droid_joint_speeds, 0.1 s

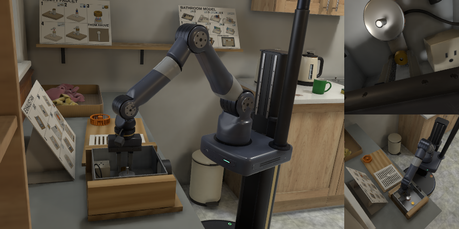R joints 2 50 76 0 54 111, 576 -17 49, 0 0 -100, 92 -38 0, 24. Torso joints 501. Base. Camera 1081 910 593, -57 -76 -31, -81 59 6

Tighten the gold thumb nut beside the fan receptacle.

[-0.01, 0.01, -0.02, -0.01, 0.01, 2.27, 1.00, 0.000, 0.000, 0.000, 0.00]
